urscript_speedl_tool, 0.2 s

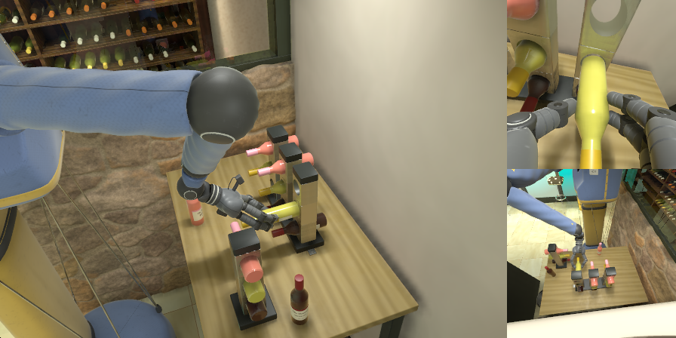R -25 849 859, 78 61 12, 29 -18 -94, 39, tips 0 -31 176, 15 30 178, -15 30 178. Base. Camera 1010, -5 61 79, 100 8 0

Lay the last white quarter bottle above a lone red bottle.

speedl(in_tool([0.010, -0.002, 0.013, 0.00, 0.00, 0.00]), a=5)
rq_move(215)
set_thumb([0.000, 0.000, 0.000])
set_index([0.000, 0.000, 0.000])
set_middle([0.000, 0.000, 0.000])
set_base([0.000, 0.000, 0.00])
